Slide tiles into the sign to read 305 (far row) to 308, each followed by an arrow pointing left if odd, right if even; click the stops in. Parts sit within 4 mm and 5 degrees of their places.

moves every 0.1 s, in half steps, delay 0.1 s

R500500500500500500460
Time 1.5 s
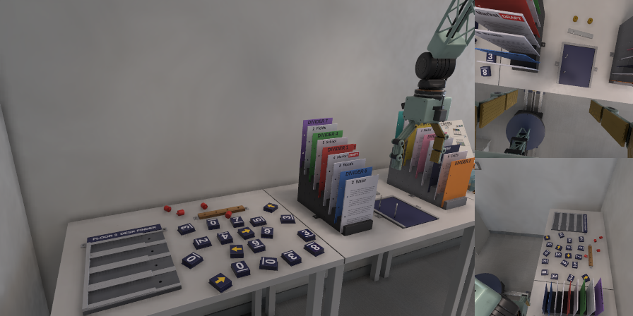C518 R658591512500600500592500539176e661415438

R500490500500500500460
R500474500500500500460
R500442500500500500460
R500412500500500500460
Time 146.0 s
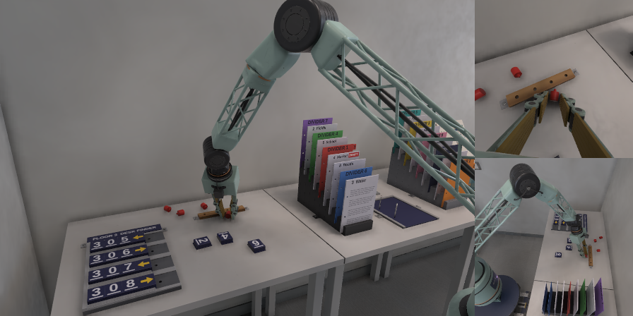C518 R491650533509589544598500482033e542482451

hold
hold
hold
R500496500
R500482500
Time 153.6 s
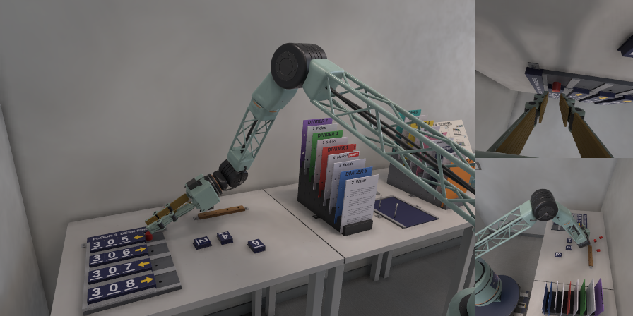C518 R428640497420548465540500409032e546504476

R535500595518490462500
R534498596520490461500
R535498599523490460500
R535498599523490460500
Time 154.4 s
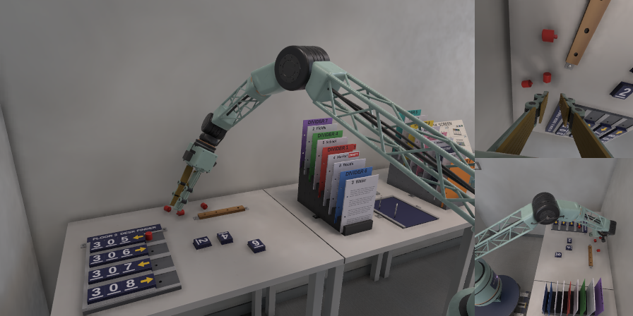C518 R442638534459587473554499416032e546509480

R509534528511498488500
R502528508
R501518498
hold
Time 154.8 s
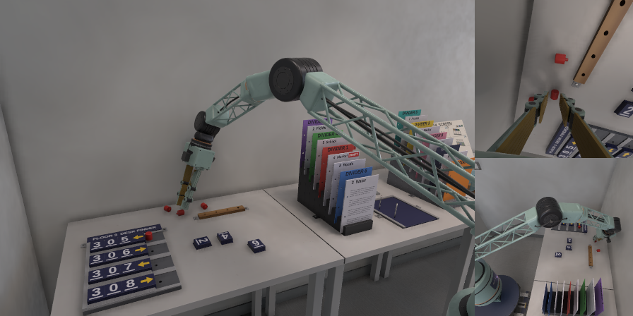C518 R445644543469593479556499417032e543516482

hold
R500500500501500498500
hold
hold
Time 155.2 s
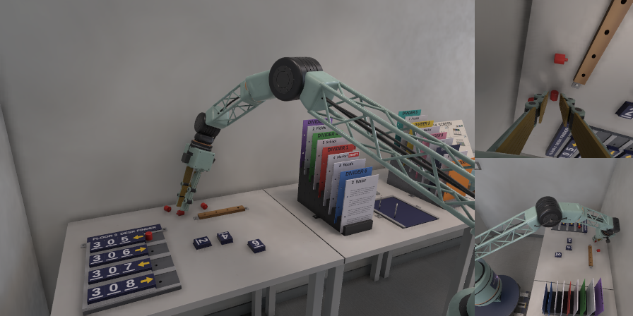C518 R445644543470593480556500417032e543515481

R501506498
R501512498
R501520498
R500524500
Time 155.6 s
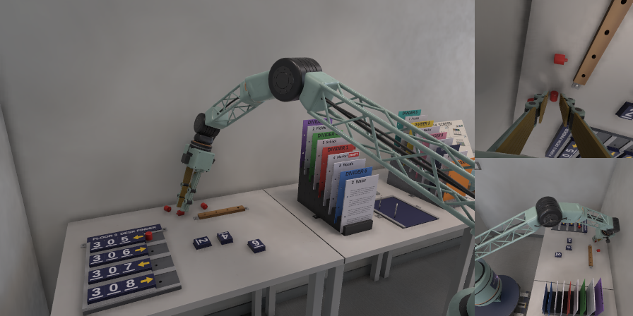C518 R445646542470593480556500417032e543516482

R500522500
R500516500
hold
hold
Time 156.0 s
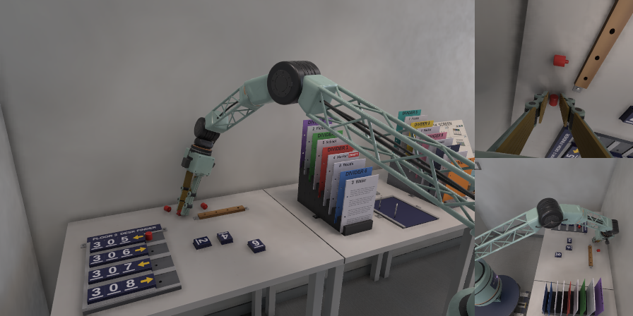C518 R445650542470593480556500417032e542518482

hold
R500500500500500500468
hold
hold
hold
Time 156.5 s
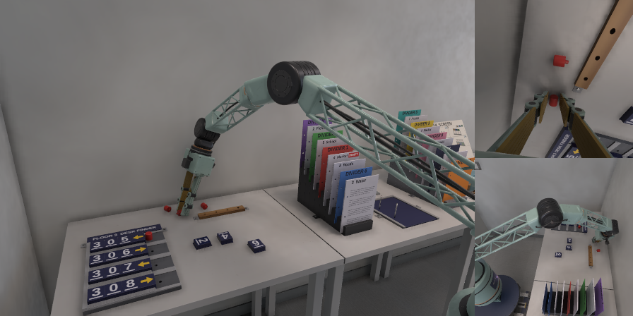C518 R445650542470593480556500417030e542518482

hold
hold
R500498500
R500486500
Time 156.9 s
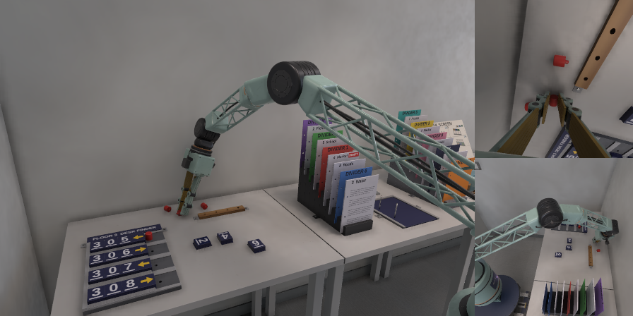C518 R445650542470593480556500417022e542518482

R500470500
R500446500
R500430500500498500500
R498438492503488506500
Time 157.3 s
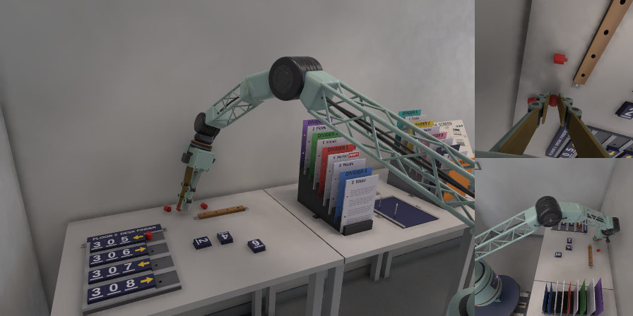C518 R445640542470593480556500417022e544513481

R498460480506476513500
R494484466509458521500
R496490459508446526500
R494496455506440529500
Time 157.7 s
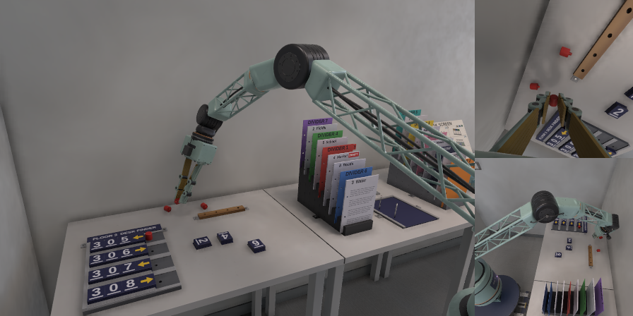C518 R444635536464590477575514435022e547506478

R493496452504440533500
R493496452501438535500
R493498452503438534500
R493500452509440536500
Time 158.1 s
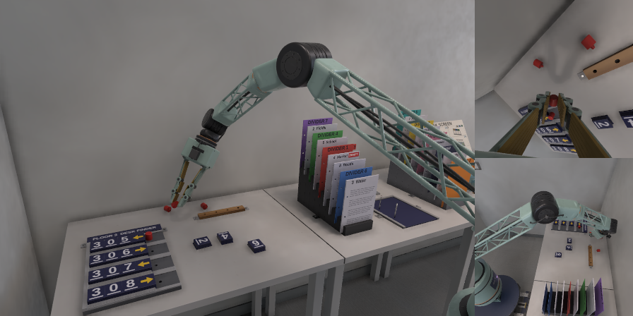C518 R443634528457583466589532467022e548506479

R492500449517444538500
R491500451520450542500
R493500452517454542500
R494500455514456543500
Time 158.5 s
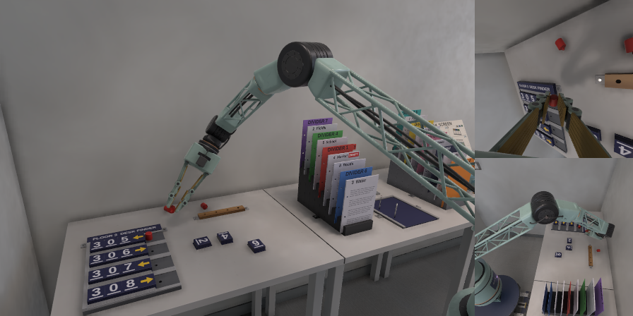C518 R441634518450576458581558507022e549505480

R495502453516456544500
R494502450520456546500
R492502449524458546500
R493500452529464542500
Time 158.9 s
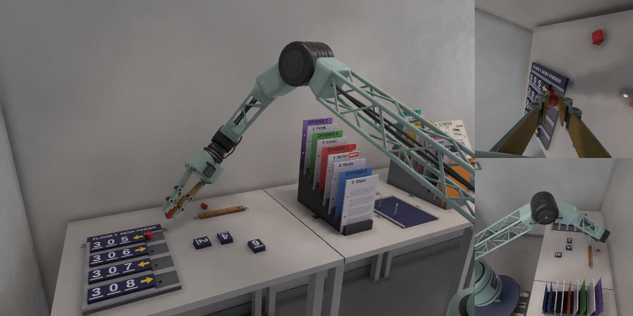C518 R440634507441564451549577541022e550505480

R493500452534470541500
R494500455536472542500
R494502455533474542500
R493500457530474543500
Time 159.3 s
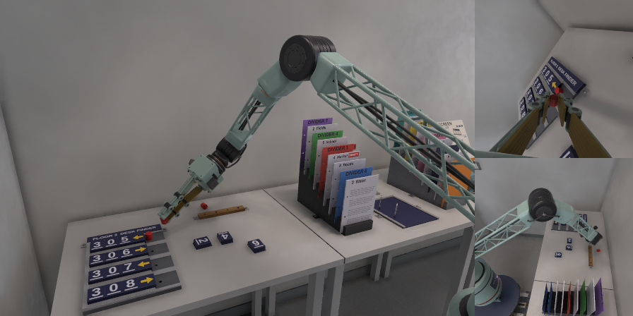C518 R438634497432556453515573567022e550501477

R494502455529474542500
R494504455536476537500
R494508455543478534500
R495508453549482531500
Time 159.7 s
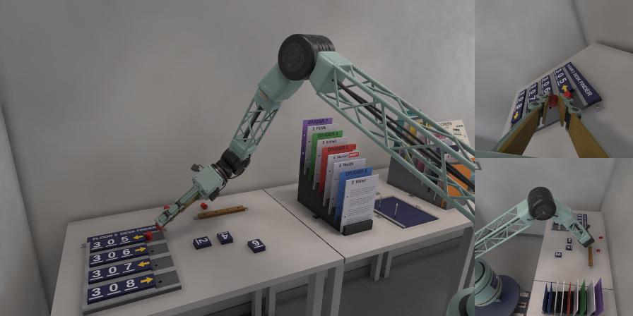C518 R437635488425549454484553583022e548500475

R495510458547484530500
R495510458542486531500
R494510462538488534500
R493514464534488536500
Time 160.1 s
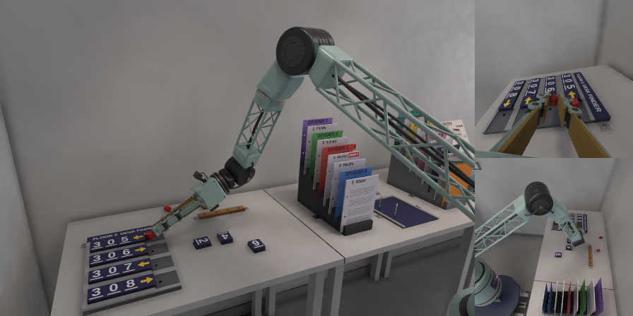C518 R436637480419544462468520592022e546497470

R494524471528490532500
R496534479517492526500
R500534488
R500524496501498505500
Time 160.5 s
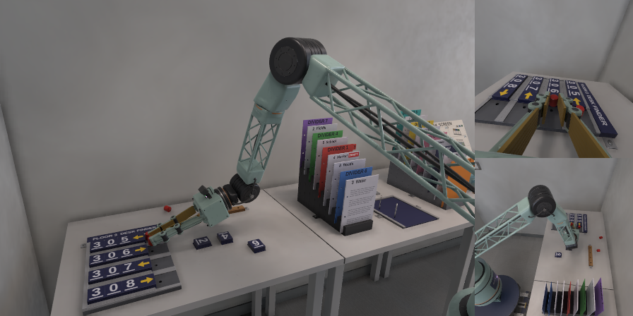C518 R435642475414535464461500592022e542503472

hold
R500502500
R500500500
hold
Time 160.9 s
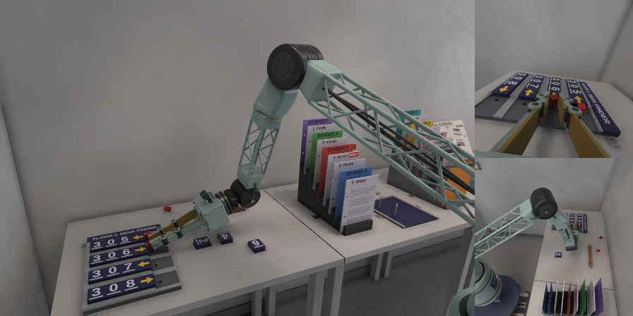C518 R435644475414534463461500592022e541507474

hold
R498500499
R498504499
R498510499
R500516500
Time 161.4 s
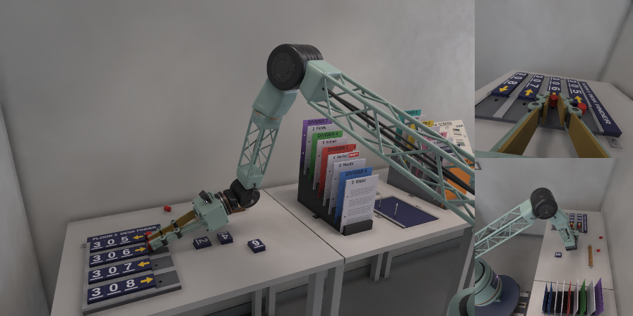C518 R435645475414535463461500592022e541507473

R500514500
R500510500
R500506500501500498500
hold
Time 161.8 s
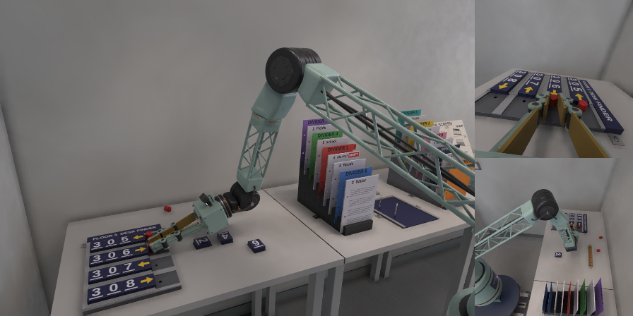C518 R435647475414534463461500592022e540509474

hold
hold
R500504500
R500508500
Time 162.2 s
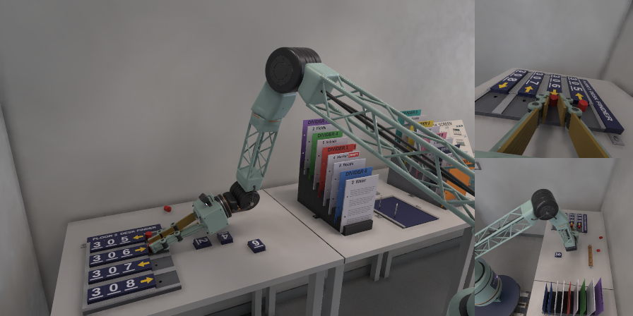C518 R435648475414535463461500592022e540509474

R498516499
R497522501
R496524500
R494526499
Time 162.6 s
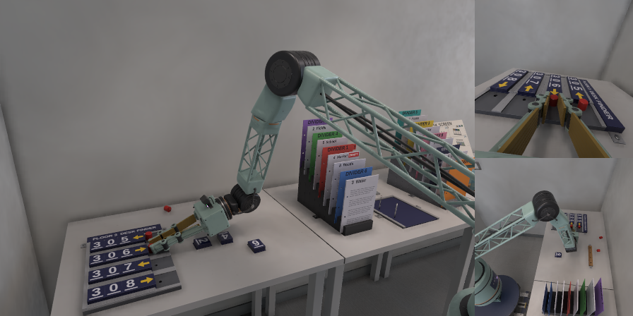C518 R435648475413532463460500592022e539512476

hold
hold
R497524498
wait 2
R497520498
R497518498
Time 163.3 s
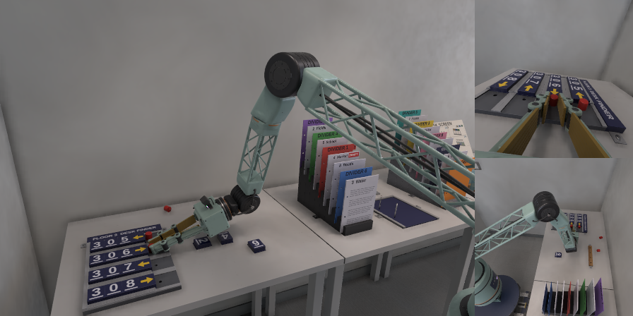C518 R435649475413532463460500592022e539512476

R498510499
R500504500
R500500500
R500498500
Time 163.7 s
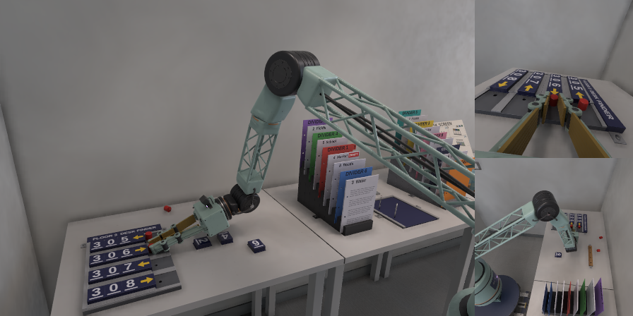C518 R435649475414534463461500592022e540510475

hold
hold
R502498501500500500510
hold
hold
